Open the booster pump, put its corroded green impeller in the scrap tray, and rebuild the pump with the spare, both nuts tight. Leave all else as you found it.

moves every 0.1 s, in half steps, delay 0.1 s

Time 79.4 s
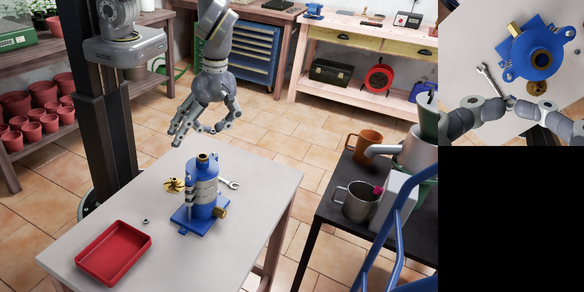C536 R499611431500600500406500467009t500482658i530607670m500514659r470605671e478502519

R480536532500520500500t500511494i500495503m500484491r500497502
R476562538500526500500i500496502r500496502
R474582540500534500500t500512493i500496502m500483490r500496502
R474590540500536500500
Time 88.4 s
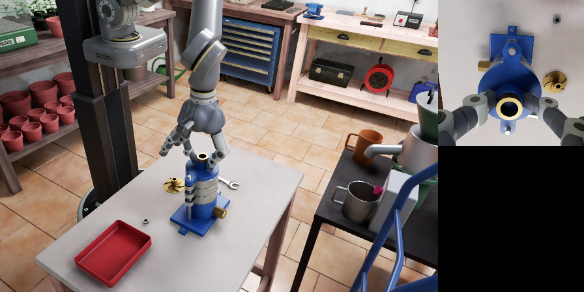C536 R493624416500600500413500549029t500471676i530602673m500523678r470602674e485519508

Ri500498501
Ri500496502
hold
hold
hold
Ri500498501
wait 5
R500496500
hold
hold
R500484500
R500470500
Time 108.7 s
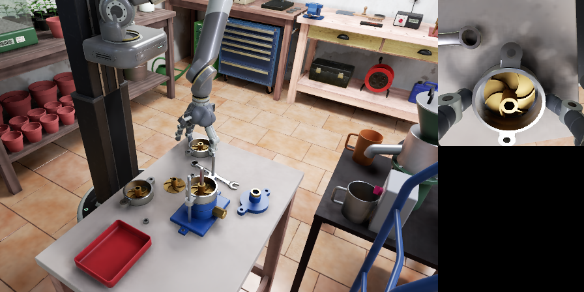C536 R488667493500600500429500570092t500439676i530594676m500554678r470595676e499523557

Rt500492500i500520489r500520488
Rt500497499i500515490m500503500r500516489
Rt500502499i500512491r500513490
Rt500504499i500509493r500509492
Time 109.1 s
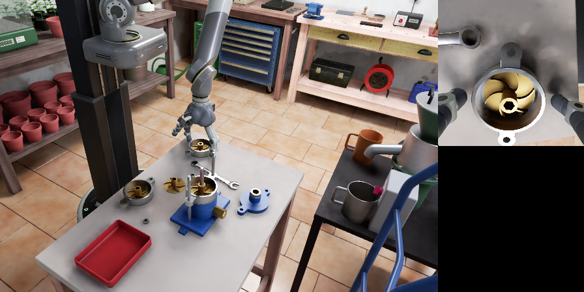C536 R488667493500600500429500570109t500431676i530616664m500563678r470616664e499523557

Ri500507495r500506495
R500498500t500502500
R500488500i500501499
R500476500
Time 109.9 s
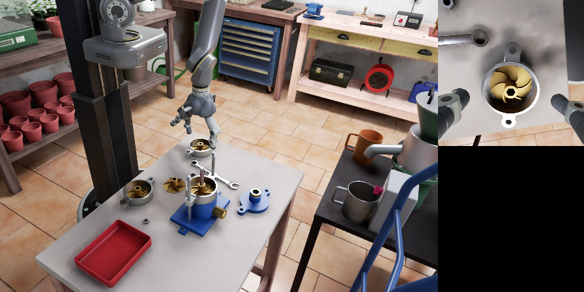C536 R488655492500600500428501570106t500434676i530623658m500563678r470624657e495515559

R504416446502494502500
R506422434502494502500
R506428424500492500500
R506434420500492500500
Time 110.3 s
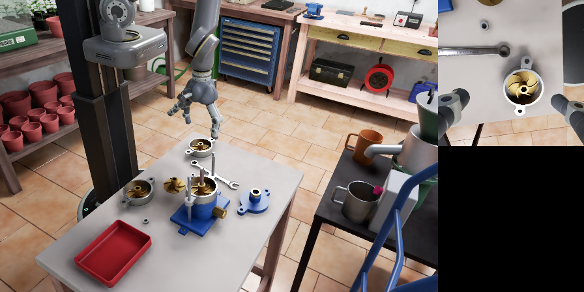C536 R489638480500600500425500566106t500434676i530623659m500563678r470624657e488505556

R506440416500494500500
R506446410500494500500
R506452408500492500500
R504456406500492500500
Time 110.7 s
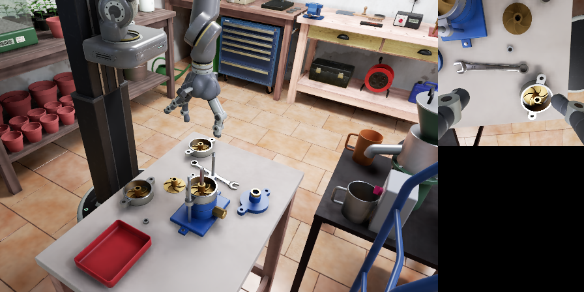C536 R490625461500600500421500562106t500434676i530623659m500563678r470624657e486502546

R506464404498494500500
R508474400498494500500
R508490400500492498500
R506502400500492498500
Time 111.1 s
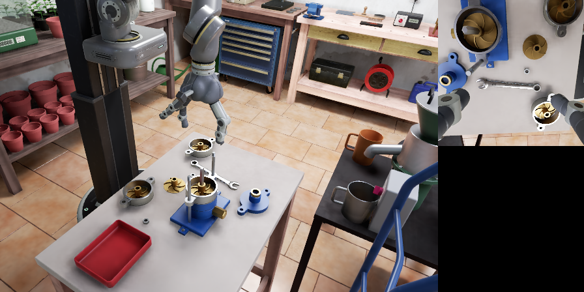C536 R492617440499600500418499557106t500434676i530623659m500563678r470624657e486505531

R504522408498494498500
R506542420498494498500
R506566440498494500500
R504582456498494500500
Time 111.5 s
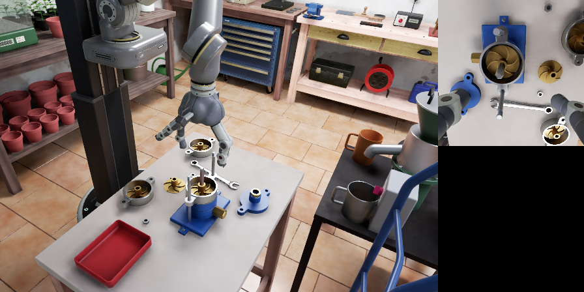C536 R493624421499600501415499553106t500434676i530623659m500563678r470624657e486516513

R502580476498494498500
R502570490
R500556496498498498500
R502546500
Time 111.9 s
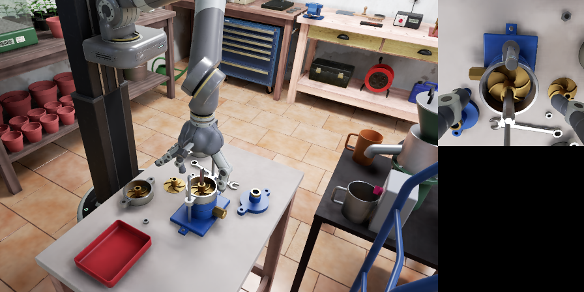C536 R493640416500600501413499550106t500434676i530623659m500563678r470624657e487527504

R500536502
R498528502t500503500i500502498m500497500
R498518502t500505500m500495500
R500506500
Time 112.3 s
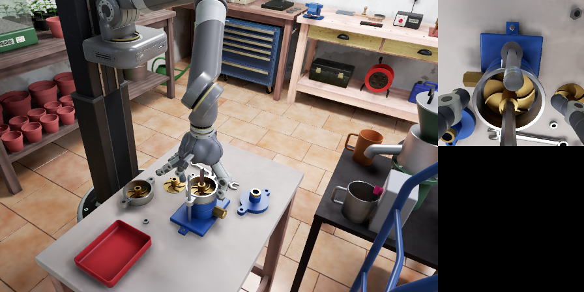C536 R493648416500600501413500550104t500435676i530622659m500562678r470624657e488531502

Rm500495500
Rt500502500m500495500
Rt500502500m500495500
R500500500t500503500m500495500
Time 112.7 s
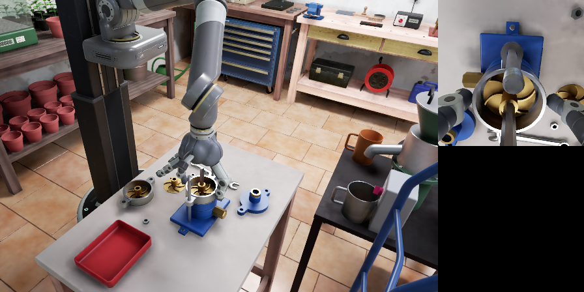C536 R493648416500600500413500550094t500439676i530622660m500556678r470624657e488532502

Rt500504500m500495500
Rt500504500m500495500
Rt500499500m500499500
Rt500510500i500501499m500483498r500497503
Rt500523498i500498502m500465493r500493506
Rt500534495i500494505m500451486r500493506
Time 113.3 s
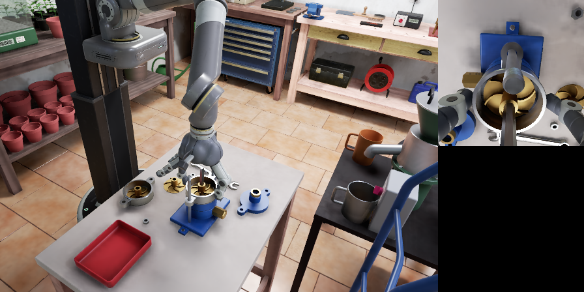C536 R493648416500600500413500550088t500441676i530622660m500552678r470624657e488532502

Ri500492506m500453487r500492506
R500492500t500536494i500491506m500450485r500492506
R500486500i500494504m500450486r500492506
R500478500i500498501r500492505
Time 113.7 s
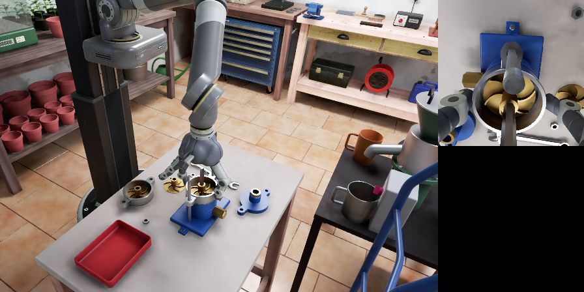C536 R493648416500600500413500550085t500443676i530611668m500550678r470615665e488532502

R500472500r500492505
R500462500i500503498m500450485r500492505
R500446500t500534494r500492505
R500436500
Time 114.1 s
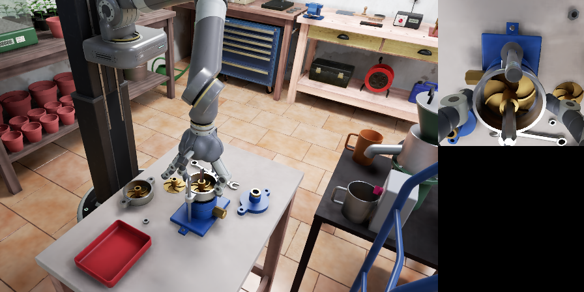C536 R493644416500600500413500550084t500443676i530603673m500551678r470605671e487529503

R500434500
R498434502
R500434502
R500434502
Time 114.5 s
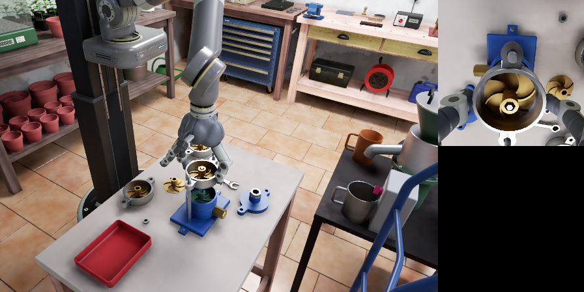C536 R493632416500600500413500550084t500443676i530604673m500551678r470600675e485522506

R500436502
R508444510
R520460520e506486526
R540468540e514488542
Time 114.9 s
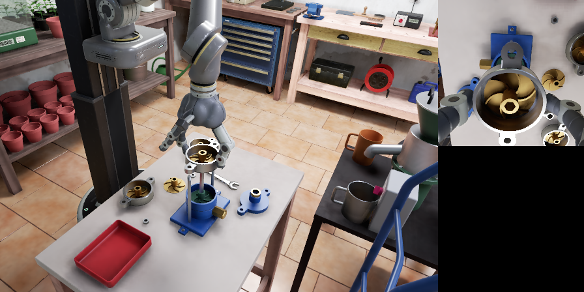C536 R494619416500600500413500550084t500443675i530604673m500551678r470600675e484516509

R556470558
R566476570
R570488574
R574504576
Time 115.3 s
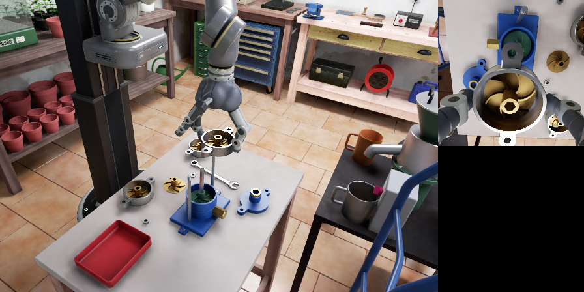C536 R505613428500600500413500550084t500443675i530604673m500551678r470600675e487513520

R574514574
R570526572
R566536568
R560550564
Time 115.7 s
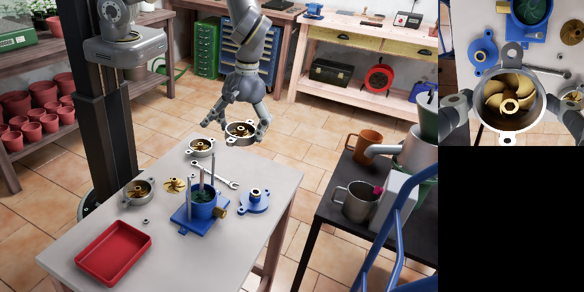C536 R521617444500600500413500550084t500443675i530604673m500551678r470600675e492514532

R556562558
R548574550
R540580540
R532588534
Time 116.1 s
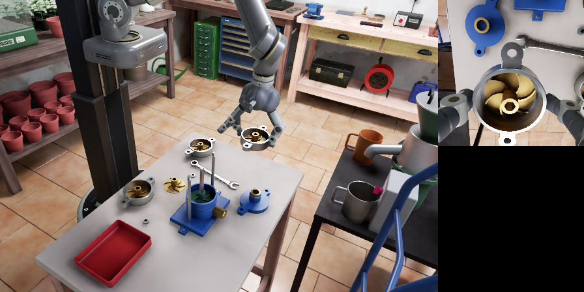C536 R534631457500600500413499550084t500443675i530604673m500551678r470600675e498523539

R524592526
R516594518
R510588510
R504570504
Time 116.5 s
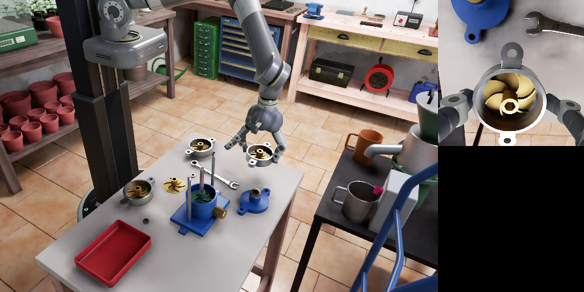C536 R540653463499600501413499550084t500443675i530605673m500551678r470600675e503535540

R500548502
R500528502
R500518502t500528497i500503498m500458490
R498508500t500511500i500501499m500483499
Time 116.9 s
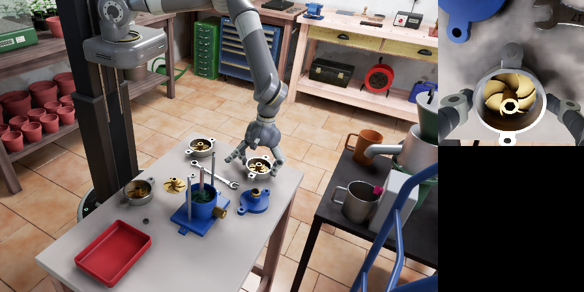C536 R540666463500600501413500550084t500443675i530605672m500551678r470600675e504544538

Rt500499500i500501500m500501500
Rt500498500m500502500
R500498500t500497500i500502499m500503500
Rt500496500m500503500
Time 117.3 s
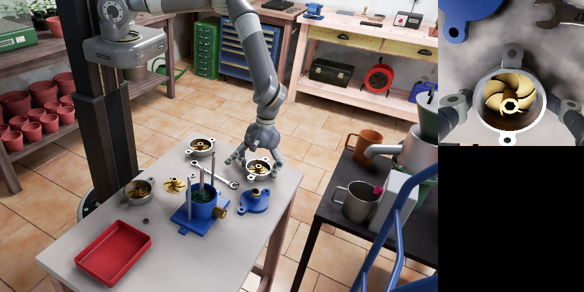C536 R540667463500600500413500550089t500441676i530604673m500553678r470600675e504544538

Rt500491500i500509494m500511500r500511493
Rt500494500i500514490m500509500r500518488
Rr500519487
Rr500515489
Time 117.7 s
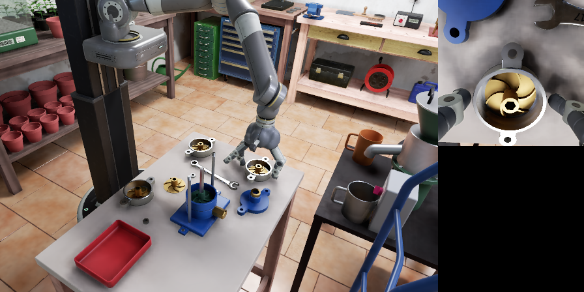C536 R540667463500600500413500550104t500435676i530611668m500562678r470608670e504544538

Ri500506495r500509493
Ri500505495r500505495
Ri500505495
Ri500504496r500502498
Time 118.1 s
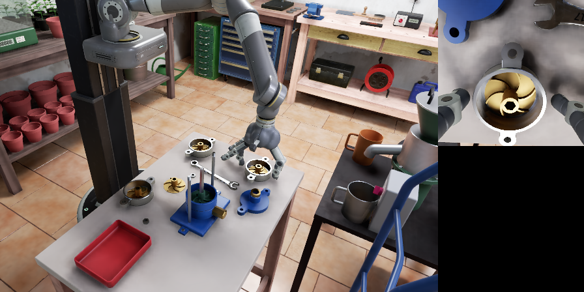C536 R540667463500600500413500550106t500434676i530621661m500563678r470623659e504544538

hold
Ri500505496
Ri500505496
R500498500
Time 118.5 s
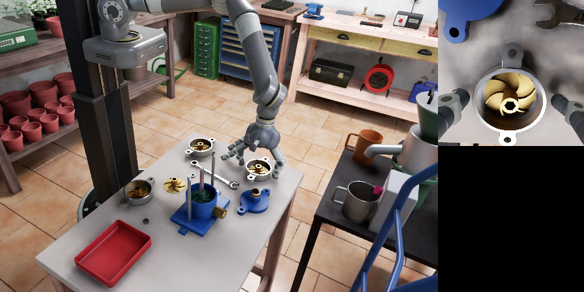C536 R540667463500600500413500550106t500434676i530621661m500563678r470625657e504544538

R500488500i500503497
R500474500
R498452498500502500500
R494432496500504500500t500504500m500497500
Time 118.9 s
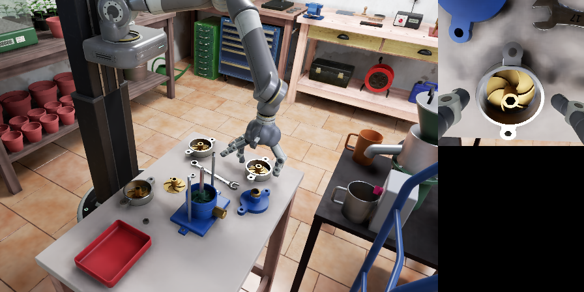C536 R540663463500600500413500550106t500434676i530624657m500563678r470625657e504542539

R486414486500508500500t500512500m500489500
R476408476500512502500m500488500e486452506
R464410462500514502500t500509500m500488500e484456496
R454418454500514500500t500506500m500488500
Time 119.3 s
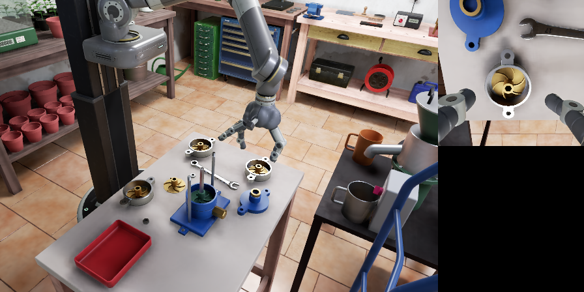C536 R536644460500600500417500556087t500444676i530625657m500553678r470625657e501532541

R446428446500514500500t500504500m500488500
R442434440502514500500t500505500m500488500
R440442436502514502500t500511500m500488500
R436446434500514502500t500512500m500488500
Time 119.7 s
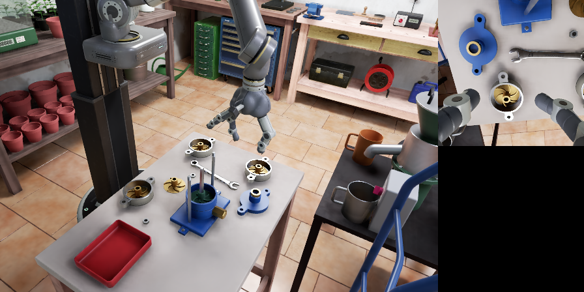C536 R524628447501600500424500565069t500448676i530625657m500540678r470625657e497522536

R434456432500512500500t500512500m500488500
R430462430500512500500t500512500m500494500
R428472428500514502500t500512500m500494500
R430482428500514500500t500512500m500497500
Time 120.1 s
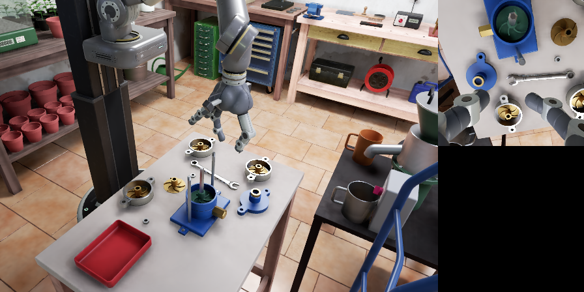C536 R509619432500600500430500572043t500462676i530625657m500528678r470625657e492518525

R434500434500512500500t500504499i500498501m500490498r500498502
R442516442500512500500t500502500i500501500m500499500r500500501
R458536456498510500500t500504499i500500501m500495498r500499501
R474550472498510500500t500503500i500501499m500503500r500500499
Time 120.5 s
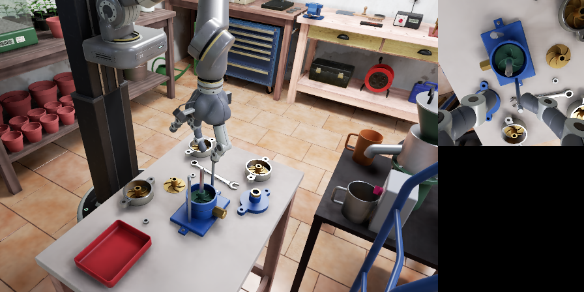C536 R496620418500600501438500578031t500469676i530624657m500523678r470625657e488520513

R488556488
R494554496m500504501r500503497
R498552498i500503497m500502501r500503497
R500552500500502500500i500503497r500503497
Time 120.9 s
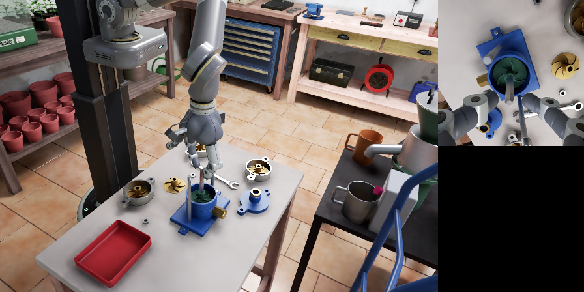C536 R493632416500600500440500580030t500472676i530620661m500525678r470621661e489526508

R500552502i500503497r500503497
R500552500r500503497
R500552500i500506495r500503497
R502552500
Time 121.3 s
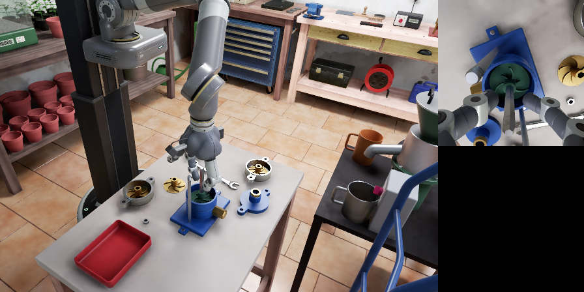C536 R493644416500600501441500581031t500472676i530618663m500526678r470619662e490533506

R500544500r500506494
R498532500t500503500m500497500
R498518502t500504500m500495500
Rt500504500m500495500
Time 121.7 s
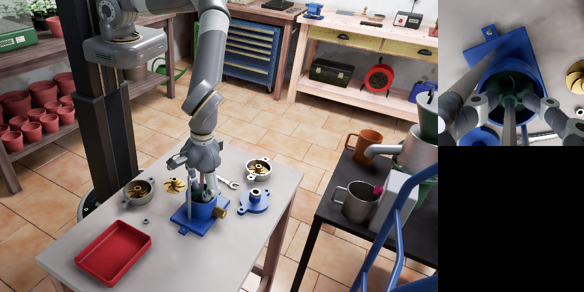C536 R493653416500600500441500581028t500473676i530624657m500524678r470618662e491539504

Rt500504500m500495500
Rt500504500m500495500
Rt500504500m500495500
Rt500499500m500495500
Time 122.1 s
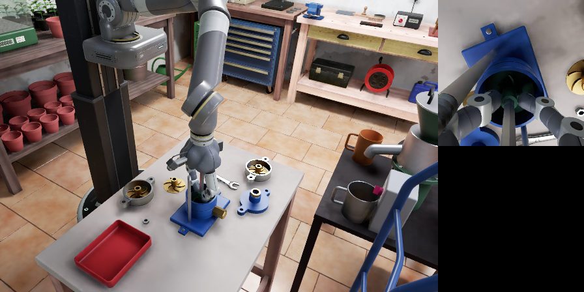C536 R493653416500600500441500581019t500477676i530625657m500518678r470619662e491539504

R500500500t500501500m500499500
Rt500508497i500499501m500489495r500504496
Rt500517494i500495504m500477489r500501499
Rt500523490i500491507m500467482r500497502
R500498500i500492507m500468483r500495504
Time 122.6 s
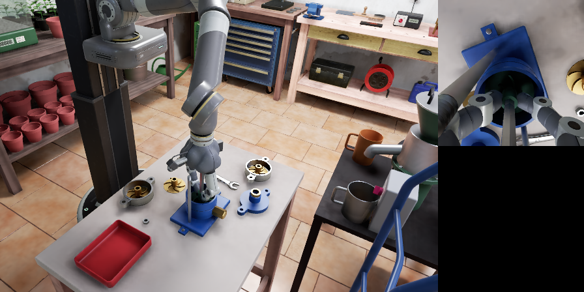C536 R493653416500600500441500581014t500478675i530621660m500516677r470617664e491539504

R500492500i500492506m500468483r500495504
R500484500i500492506r500497502
R500476500i500492505r500498501
R500470500i500492505r500498501
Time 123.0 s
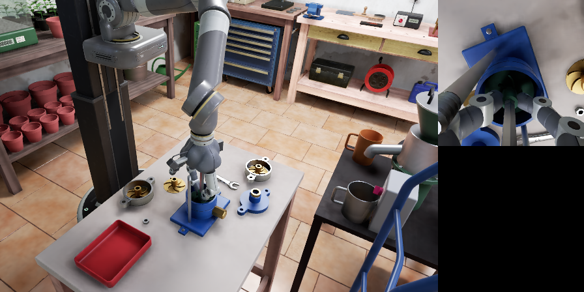C536 R493652416500600500441500581013t500479675i530611668m500515677r470610669e491539504

R500462500i500492505r500497502e502486510
R500448500i500492505r500495503e502480514
R500438500e496468512
R500434500e492464510
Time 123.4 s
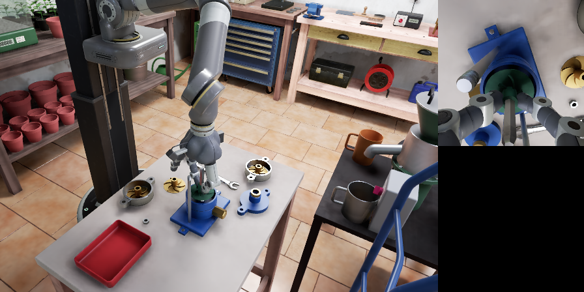C536 R493644416500600500441500581013t500479675i530602673m500515677r470606672e491535506

R500436500r500497501e492466510
R500442500e492468508
R500444500r500497501
R500440500r500495502
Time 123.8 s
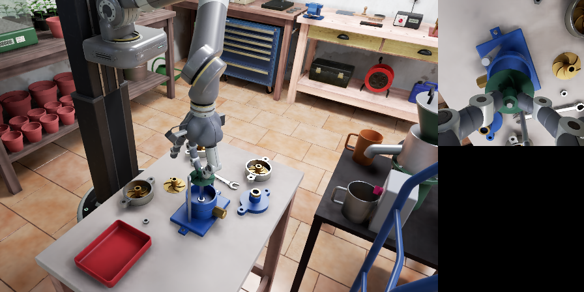C536 R493631416500600500441500581013t500479675i530600675m500515677r470602673e489528508

R498440500
R496440498500502500500r500495502
R486444490500506500500
R474452480500508500500
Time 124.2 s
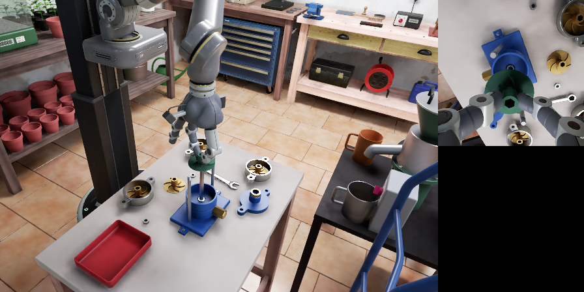C536 R492618415500600500442500581013t500479675i530600675m500515677r470596675e487521510

R456470466500510500500
R440488456502512500500
R428508446502512500500
R422522440500514500500
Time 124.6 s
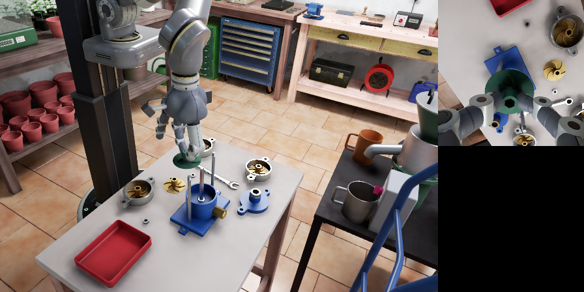C536 R482613407500600500449500586013t500479675i530600675m500515677r470595676e483519504

R420534440498516500500
R422542442498516500500
R426548444500514500500
R428554446500514500500
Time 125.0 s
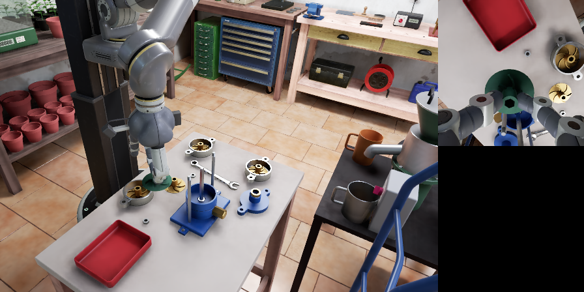C536 R464621394500600500459500591013t500479675i530600675m500515677r470595676e476526491

R430560448498516500500
R434564450498516500500
R440570454498514500500
R444576458498514500500
